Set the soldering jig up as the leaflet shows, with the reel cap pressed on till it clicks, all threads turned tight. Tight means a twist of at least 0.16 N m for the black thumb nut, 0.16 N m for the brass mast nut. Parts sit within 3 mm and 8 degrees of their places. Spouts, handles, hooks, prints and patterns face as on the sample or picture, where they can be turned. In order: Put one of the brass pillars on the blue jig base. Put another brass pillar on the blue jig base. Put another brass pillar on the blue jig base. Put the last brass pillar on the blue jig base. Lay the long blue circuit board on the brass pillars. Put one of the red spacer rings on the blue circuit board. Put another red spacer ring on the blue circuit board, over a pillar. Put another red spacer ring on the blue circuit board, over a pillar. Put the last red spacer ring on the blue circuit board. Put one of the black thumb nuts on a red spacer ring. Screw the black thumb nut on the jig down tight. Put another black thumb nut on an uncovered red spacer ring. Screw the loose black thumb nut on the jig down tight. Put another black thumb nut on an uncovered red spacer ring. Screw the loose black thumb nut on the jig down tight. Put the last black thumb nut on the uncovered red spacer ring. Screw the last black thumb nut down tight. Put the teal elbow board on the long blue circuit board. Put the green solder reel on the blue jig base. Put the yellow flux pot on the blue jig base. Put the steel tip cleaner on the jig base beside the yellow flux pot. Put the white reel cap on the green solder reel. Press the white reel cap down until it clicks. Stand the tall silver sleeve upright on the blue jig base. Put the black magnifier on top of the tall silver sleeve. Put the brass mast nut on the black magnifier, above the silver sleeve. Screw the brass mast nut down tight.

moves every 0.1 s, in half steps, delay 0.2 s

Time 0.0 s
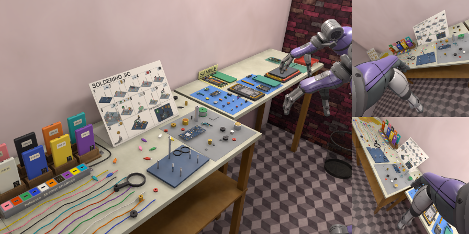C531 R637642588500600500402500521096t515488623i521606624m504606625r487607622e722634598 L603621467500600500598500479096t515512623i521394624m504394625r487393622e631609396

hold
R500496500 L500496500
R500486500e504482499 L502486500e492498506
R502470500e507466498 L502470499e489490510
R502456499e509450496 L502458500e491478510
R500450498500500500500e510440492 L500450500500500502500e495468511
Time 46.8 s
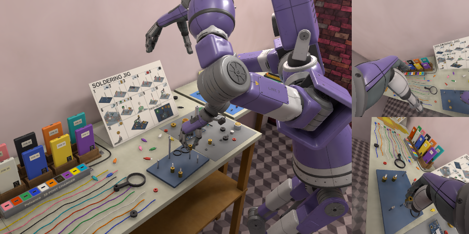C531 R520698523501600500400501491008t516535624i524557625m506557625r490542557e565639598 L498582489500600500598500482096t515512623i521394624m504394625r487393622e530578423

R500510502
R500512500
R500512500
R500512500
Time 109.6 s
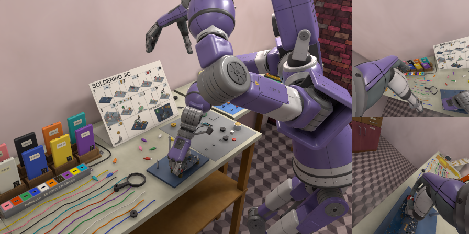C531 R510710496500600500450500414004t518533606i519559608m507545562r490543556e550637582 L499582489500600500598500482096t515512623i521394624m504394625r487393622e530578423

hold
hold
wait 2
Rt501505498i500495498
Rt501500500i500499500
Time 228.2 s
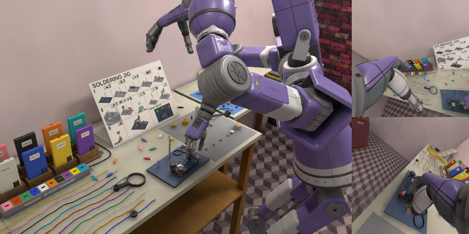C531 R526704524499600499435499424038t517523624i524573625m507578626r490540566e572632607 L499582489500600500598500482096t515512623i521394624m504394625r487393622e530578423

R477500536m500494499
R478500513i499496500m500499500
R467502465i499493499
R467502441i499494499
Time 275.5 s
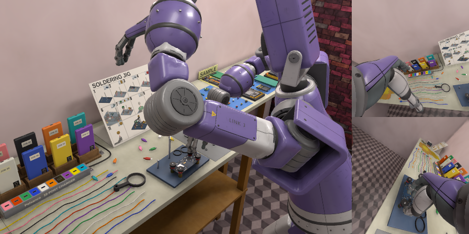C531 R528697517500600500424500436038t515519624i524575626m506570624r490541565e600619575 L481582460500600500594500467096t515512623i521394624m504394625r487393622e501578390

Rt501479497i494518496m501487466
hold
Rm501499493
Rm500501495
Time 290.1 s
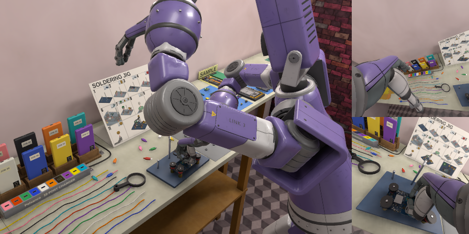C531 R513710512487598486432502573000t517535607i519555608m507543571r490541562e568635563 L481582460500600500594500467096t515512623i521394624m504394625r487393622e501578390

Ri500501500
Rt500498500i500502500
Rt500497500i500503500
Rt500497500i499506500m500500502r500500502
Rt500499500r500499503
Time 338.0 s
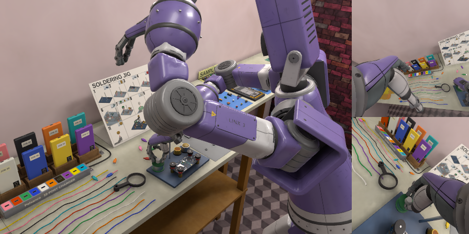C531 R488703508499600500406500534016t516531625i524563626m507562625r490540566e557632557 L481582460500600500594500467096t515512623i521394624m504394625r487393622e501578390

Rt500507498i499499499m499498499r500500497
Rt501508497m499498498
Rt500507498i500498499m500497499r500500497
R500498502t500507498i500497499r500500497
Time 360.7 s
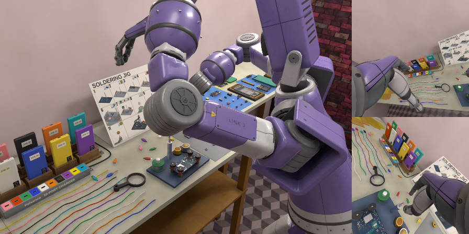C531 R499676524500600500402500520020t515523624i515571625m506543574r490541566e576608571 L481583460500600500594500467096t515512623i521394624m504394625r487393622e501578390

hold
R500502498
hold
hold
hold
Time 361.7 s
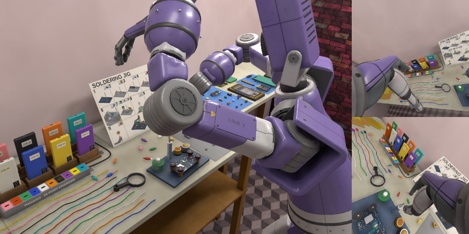C531 R498676523500600499402500520020t515523624i515571625m506543574r490541566e575609570 L480582459500600500594500467096t515512623i521394624m504394625r487393622e500578390

B524531499
B526534500
B528536500
B528536499
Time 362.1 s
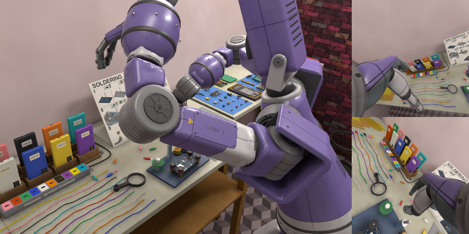C531 R487676516500600499402500521020t515523624i515571625m506543574r490541566e565609564 L468582452500600500594500466096t515512623i521394624m504394625r487393622e490578383

B527535499
B525532499
B522528500
B518523499
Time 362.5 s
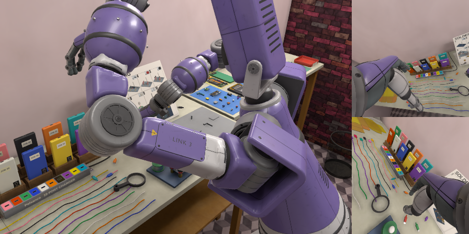C531 R469676504500600500402500521020t515523624i515571625m506543574r490541566e546609551 L450583441500600500594500466096t515512623i521394624m504394625r487393622e471578371

B513517500
B507510500
hold
hold
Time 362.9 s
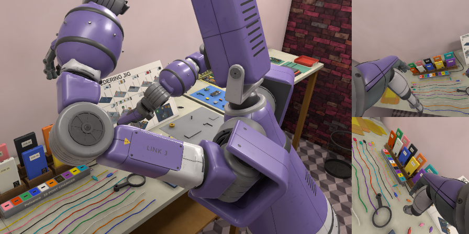C531 R461676499500600500402500521020t515523624i515571625m506543574r490541566e538609546 L441583435500600501594500466096t515512623i521394624m504394625r487393622e462578366

hold
hold
hold
hold
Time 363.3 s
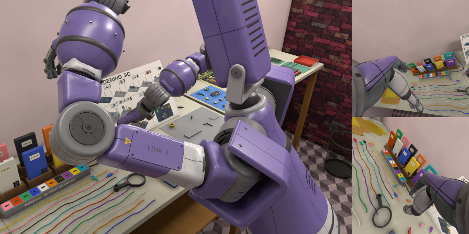C531 R462676500500600500402500521020t515523624i515571625m506543574r490541566e538609546 L443582436500600500594500466096t515512623i521394624m504394625r487393622e463578366

hold
hold
Rt500497501i500503501m500500503
Rt499488502i501511502m499500516
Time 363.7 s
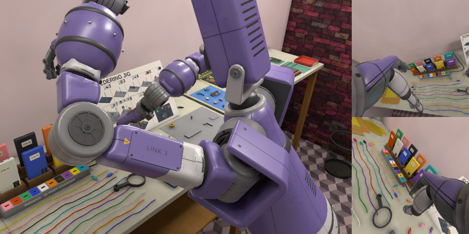C531 R461676499500600500402500521020t515523624i515571625m506543574r490541566e538609546 L442582436500600500594500466096t515512623i521394624m504394625r487393622e463578366

Rt500476501i504524501m499517538
Rt500471498i506528499m499549547
Rt501476497i505520498m501561534
Ri505512498m501542515
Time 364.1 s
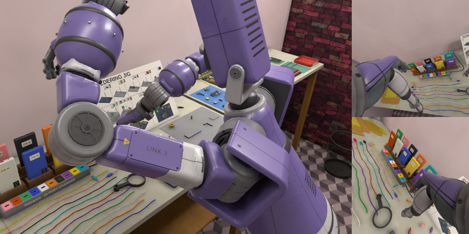C531 R461676499500600500402500521047t515507626i517589627m505549601r490541566e538609546 L442583436500600500594500466096t515512623i521394624m504394625r487393622e462578366

Rt500494499m501523501
hold
Rt500501501i501498501m500501499
R497500495500488500500t500507501i501493500m500492499
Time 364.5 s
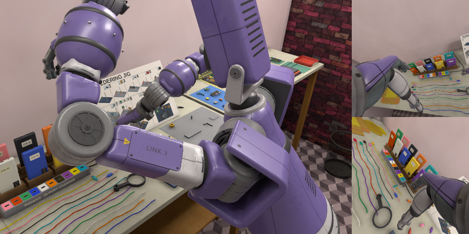C531 R461676499500600500402500521096t515488623i523604625m506603626r490541566e538609546 L442583436500600500594500466096t515512623i521394624m504394625r487393622e462578366

R494502490500474500500t500512501i500488500m500489499
R494508490500464500500t500514501i500489500m500488500
R493512488500460500500i500489500m500487501
R493516488500460500500i500488500m500487500
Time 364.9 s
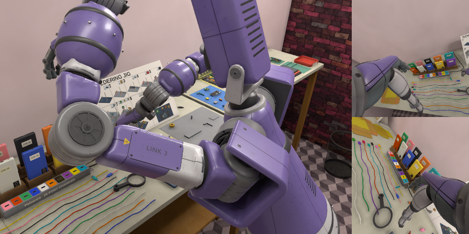C531 R461676498500600500400500509085t515495624i524594625m506596625r490541566e539609546 L442583436500600500594500466096t515512623i521394624m504394625r487393622e462578366

R493516486500460500500t500503498i500488500m500488500
R493516488500460500500t500508500i500489500m500488500e494492499
R493516488500458500500t500512500i500489500m500489500e487490495
R493518488500460500500t500512500i500495500m501495500e485492494
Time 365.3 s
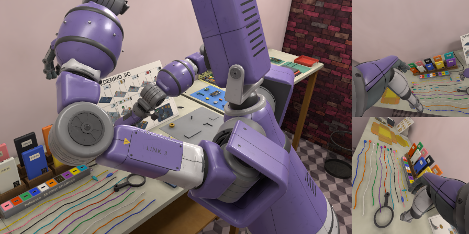C531 R459679495500600500402500480061t515505624i524580625m506581625r490541566e539609546 L442583436500600500594500466096t515512623i521394624m504394625r487393622e462578366

R493518488500460502500t500510500i500495500m501496500e485494494
R493518488500460500500t499500500i500498500
R493516488500460500500t500503499i500495499m500495499r500500499
R493516486500460500500t500503500i500499500m500499500r500500501
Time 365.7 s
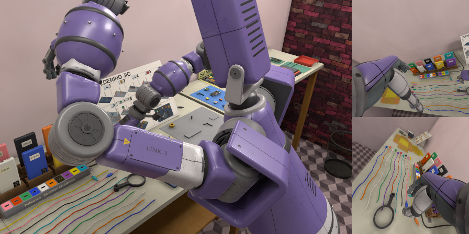C531 R457683493500600500413500450039t515518625i524572626m507572625r490541566e535607545 L442583436500600500594500466096t515512623i521394624m504394625r487393622e462578366

R493518486500460500500t500505500
R495518488500460500500t500501500r500500501
R495518488500460500500t500506499i500498499m500498499r500500499
R493518488500458500500t500502500i500501500m500501500r500499500
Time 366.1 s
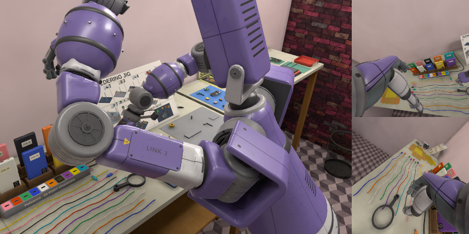C531 R456687490500600500428500430035t515521624i524570625m507570625r490541566e531609543 L442583436500600500594500466096t515512623i521394624m504394625r487393622e462578366

R493518486500458500500i500501500m500501500
R493516488500460502500
R493516488500460502500
R493518488500458500500r500501500e467522476
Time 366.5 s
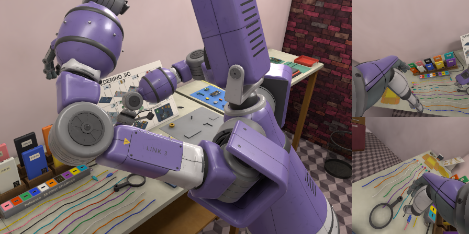C531 R455690488501600500451500413033t515523624i524571625m507571625r490540566e527616541 L442583436500600500594500466096t515512623i521394624m504394625r487393622e462578366

R493520488500458500500e463518473
R493518488500460500500
R495518488502460500500
R493516488502460500500
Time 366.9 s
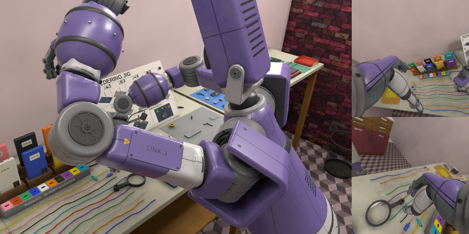C531 R453694485500600499479499402033t515523624i524571625m507571625r490540566e520621536 L442583436500600500594500466096t515512623i521394624m504394625r487393622e463578366

R493518486500460500500
R493520488500460500500
R493518488500460500500
R493518488500460500500
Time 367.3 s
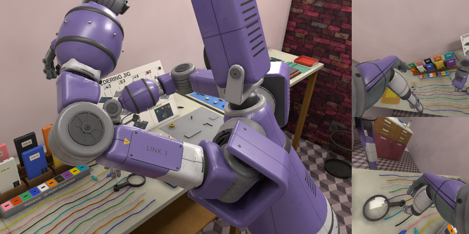C531 R452697483500600500507500400033t515523624i524571625m507571625r490541566e513625529 L442583436500600500594500466096t515512623i521394624m504394625r487393622e462578366

R493518488502460500500e462508452
R493520488502460500500e463506448
R493518488500460500500
R495520488500462500500
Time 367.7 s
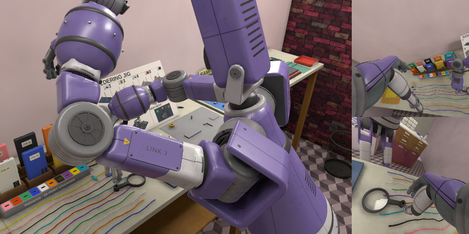C531 R450702480500600500539500408033t515523624i524571625m507571625r490541566e503629517 L442582436500600500594500466096t515512623i521394624m504394625r487393622e462578366

R494520490502464500500
R497514495502476500500
R499506498
R500500500500498500500
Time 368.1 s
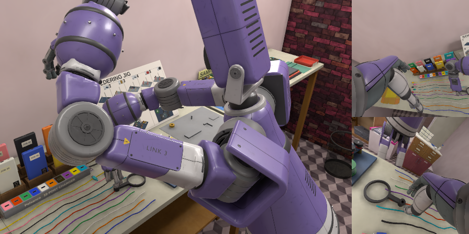C531 R449705478500600500560500420033t515523624i524571625m507571625r490541566e498632507 L442583436500600500594500466096t515512623i521394624m504394625r487393622e462578366

hold
hold
R504512501
R507524504
R507532504
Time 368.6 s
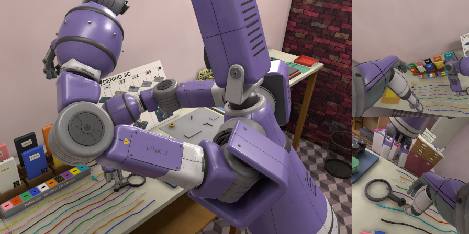C531 R449705478500600500560500420033t515523624i524571625m507571625r490541566e498632507 L442583436500600500594500466096t515512623i521394624m504394625r487393622e462578366

R505528503t500503500i500498500m500497500
R502526500t500508500i500492500m500492500
R500522500t500504500i500496500m500497500
R500516500t500506499i500497499m499497499r500500499
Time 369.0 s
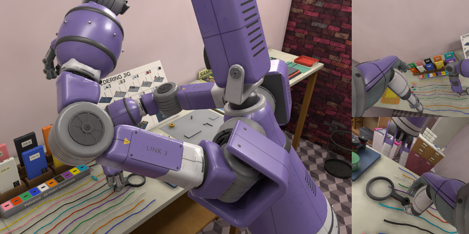C531 R451711478500600500560500420033t515523624i524571625m507571625r490541566e498635506 L442583436500600500594500466096t515512623i521394624m504394625r487393622e462578366

Rt500501500i500498500m500498500r500499500
Rt500504500i500496500m500496500
Rm500496501
Rt500504500i500495500m500495500
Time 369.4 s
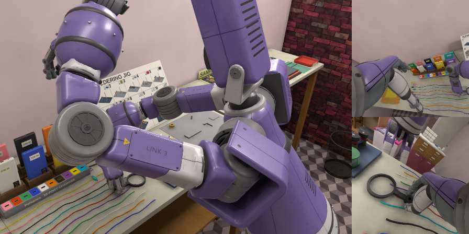C531 R451714479500600500560500420020t515530624i524565625m506565625r490540566e498637504 L442583436500600500594500466096t515512623i521394624m504394625r487393622e462578366

Rt500499500i500501500m500495500
Ri500501500m500494500
Rt500508498i499496499m500498499r500501499
Rt501516495i499493498m499496497r500500497
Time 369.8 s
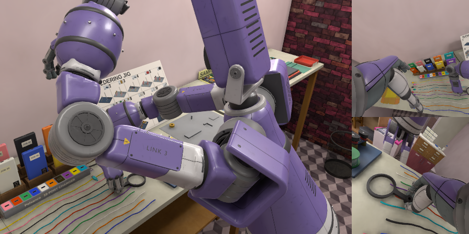C531 R451714479500600500560500420016t515530625i524562626m506561626r490540566e498637504 L442583436500600500594500466096t515512623i521394624m504394625r487393622e462578366

Rt501512497i499495499m500499498
Rt501511497i499494498m500498498r500500497
Rt502511497i499491497m500498499r500500497
Rt502512497m500497499r500500497
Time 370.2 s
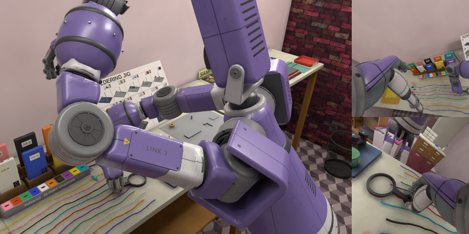C531 R451714479500600500560500420012t515533624i524563626m506558624r490540564e498637504 L442583436500600500594500466096t515512623i521394624m504394625r487393622e462578366

R500496500r500500497
R500480500t502513496i498491497r500500497
R500458500i498490497m500497499e502470525
R503434503502504499500t502514496i498489497r500501497e505454538
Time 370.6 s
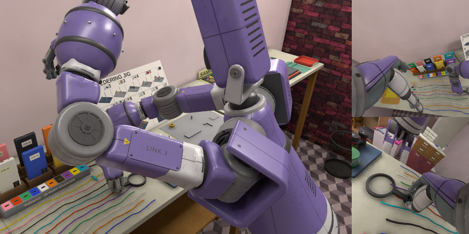C531 R451714479500600500560500420012t515534624i525563625m506558624r490540561e498637504 L442583436500600500594500466096t515512623i521394624m504394625r487393622e462578366

R508420508503510497500t502513496e513450550
R524428522503520495500e529456569
R539448536504532493500t502515495i497487496m500496499r500501499e546466581
R547464542502538492500t503517494r500502499e559472582
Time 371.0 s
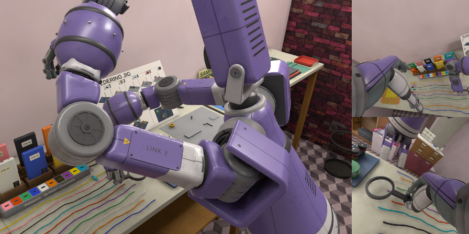C531 R452700480501600501557501418011t515534624i525563626m506557624r490541557e501627515 L442583436500600500594500466096t515512623i521394624m504394625r487393622e462578366

R549468545501540494500t503518493i497486495m500495498
R549472545501538494500t503519493i497485495
R548474547502538492500
R548476547500538492500
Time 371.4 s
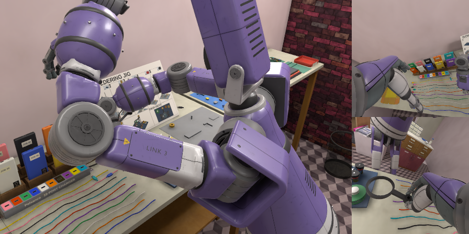C531 R460693487505600503536501407011t515535624i525563626m506557624r490543556e511622528 L442583436500600501594500466096t515512623i521394624m504394625r487393622e462578366

R547478546500536492500
R547478546500538492500e572480542
R548478549500538492500e575478539
R548480547499536494500e576482535
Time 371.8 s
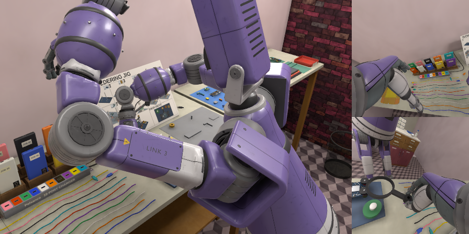C531 R472687498511599501507500400010t515535624i525563626m506557624r490543556e530618542 L442583436500600500594500466096t515512623i521394624m504394625r487393622e462578366

R548480549498538493500e579486531
R548478549498538493500
R546480548498538493500i497484494m500496499
R548482549498538493500
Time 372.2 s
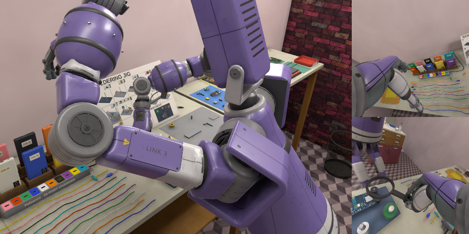C531 R482683507516599496479500402010t515535624i525563626m506557624r490543556e546615548 L442583436500600500594500466096t515512623i521394624m504394625r487393622e462578366

R548482549498538493500
R550484551499538496500
R546488548500536498500
R538500540500530498500
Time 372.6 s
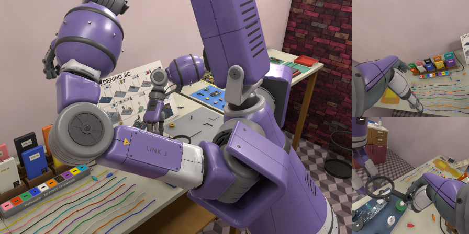C531 R492679517518598490454500411010t515535624i525563626m506556625r490543556e564613551 L442583436500600501594500466096t515512623i521394624m504394625r487393622e462578366

R525510526500520498500
R513510513
R505504503500502500500
hold
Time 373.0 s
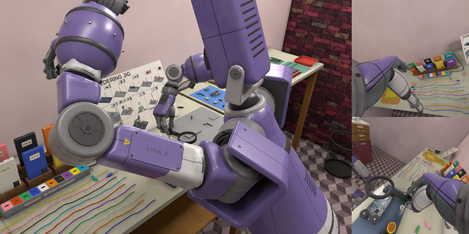C531 R498679524516598487438500421010t515535624i525563626m506556625r490543556e573613550 L442582436500600500594500466096t515512623i521394624m504394625r487393622e462578366

Rt504515495m500498499
R498500500500500502500t504512496i497486495m499500500
R498504501500504508500
R499508504501506513500t503513496
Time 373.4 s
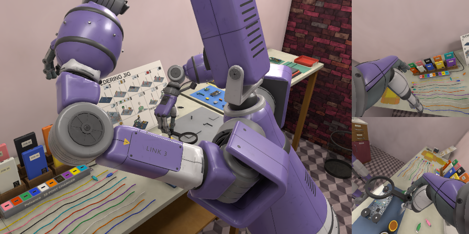C531 R499680524516598487437500422010t515535624i525563626m506556625r490543556e574613550 L442583436500600500594500466096t515512623i521394624m504394625r487393622e462578366

R501510504501506513500m501500500
R501510502500504508500
R500510500499502504500
R500512500500500502500t503515495i496486495
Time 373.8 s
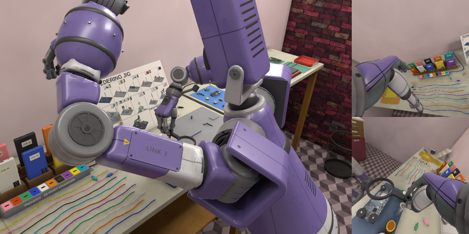C531 R498681525509599488435496424011t516534624i525563626m506556624r490543556e577613550 L442583436500600500594500466096t515512623i521394624m504394625r487393622e462578366

R500512500
R500512500
R500512500
R500512500t502513496m500500501
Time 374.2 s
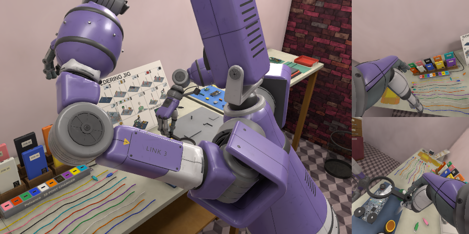C531 R498683525507599487435495425011t516534624i524563626m506557625r490543556e578614549 L442583436500600500594500466096t515512623i521394624m504394625r487393622e462578366

R500510500
R500510500
R500512500
R500512500
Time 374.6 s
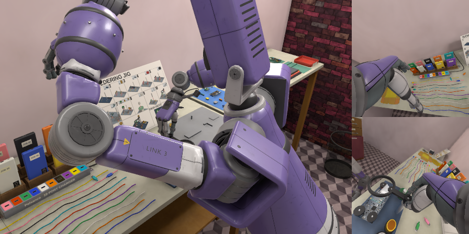C531 R498686525507599487435495424011t516534624i523563626m506556625r490543556e577614550 L442583436500600500594500466096t515512623i521394624m504394625r487393622e462578366

R500512500
R500512500
R500512500
R500510500
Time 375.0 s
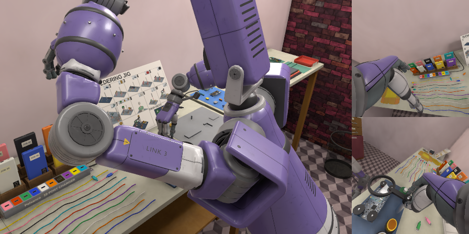C531 R498688525507599487435495425011t516534624i523563626m506556625r490543556e576615550 L442583436500600500594500466096t515512623i521394624m504394625r487393622e462578366

R500506500t501513496i498486496m500501500
hold
Rt501514496i498486495
Rt501516495i498485495m500499500
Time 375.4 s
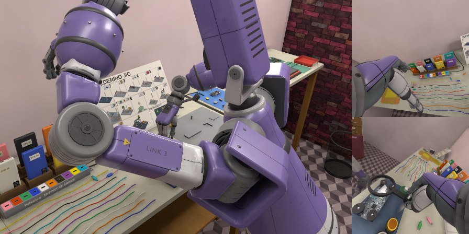C531 R498690525507599487435495425011t516534624i523563626m506556625r490543556e576615550 L442582436500600500594500466096t515512623i521394624m504394625r487393622e462578366

Rt501513496i498488496
Rt501504499i499496499
Rt501499500i500501500m500501500
Rt501498500i500502500m500502500
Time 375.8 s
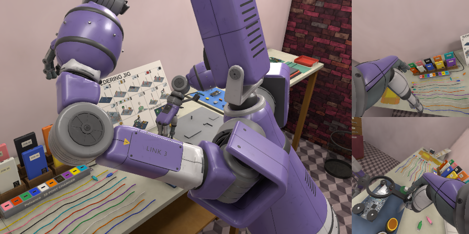C531 R498690525507599487435495425011t515534624i524563626m506557625r490543556e576615550 L442583436500600500594500466096t515512623i521394624m504394625r487393622e462578366

Rt500498500i500502500m500503500
Rt500498500i499502500m500503500
Rt500494500i499505500m500508500r500499502
Rt500491500i500507499m500512500r500499505
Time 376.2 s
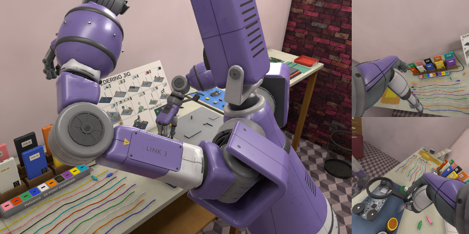C531 R498690525507599487435495425015t515532624i524565626m506558625r490543556e576615550 L442583436500600500594500466096t515512623i521394624m504394625r487393622e462578366

Rt500493500i500505499m500510500r500499505
Rr500499505
Rr500499505
Ri500499500r500499505
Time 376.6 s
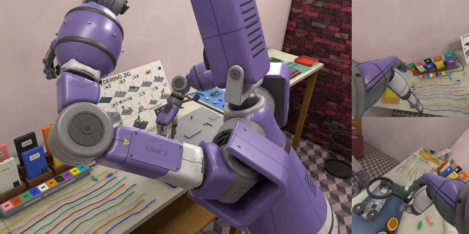C531 R498690525507599487435495425031t515524624i523571625m506569625r490542560e576615550 L442583436500600500594500466096t515512623i521394624m504394625r487393622e462578366

hold
hold
R500496500
R500478500
